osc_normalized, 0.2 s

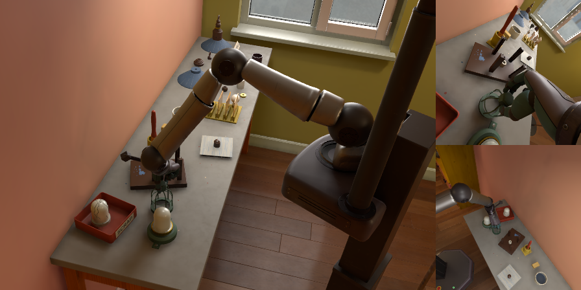R 561 197 109, 0 0 -100, 46 -89 0, 29, tips 15 19 125, 24 64 125, 7 63 126, -10 40 66, -21 39 60. Base. Camera -237 965 1134, 48 -64 -61, -76 -64 7

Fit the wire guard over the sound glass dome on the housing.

[-0.004, -0.002, 0.063, -0.002, 0.002, 0.042, 0.76, 0.001, 0.056, -0.006, -0.006, -0.034, -0.007, -0.006, -0.019, -0.005, 0.000, 0.000, -0.019, 0.002, 0.000, -0.017, 0.000, 0.000, 0.000]
